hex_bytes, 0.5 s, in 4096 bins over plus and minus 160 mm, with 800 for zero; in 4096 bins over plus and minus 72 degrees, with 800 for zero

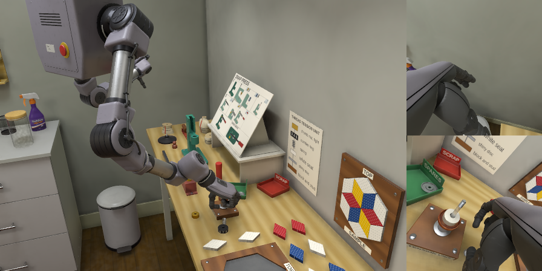R 46 729 1026, 0 100 0, 100 0 8, 21, tips 15 21 108, 23 71 109, 5 43 74, -11 40 66, -27 38 59. L -385 479 1853, 20 92 33, 78 5 -62, 96, tips 15 12 123, 26 -105 124, 5 -106 125, -16 -106 122, -40 -102 103. Camera 779, -2 40 92, 100 4 0

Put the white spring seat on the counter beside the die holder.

A5883872080C8026E1C79800800800800800800800800800800800800800800800800800800800800800000800800800800800800800800800800800800800800800
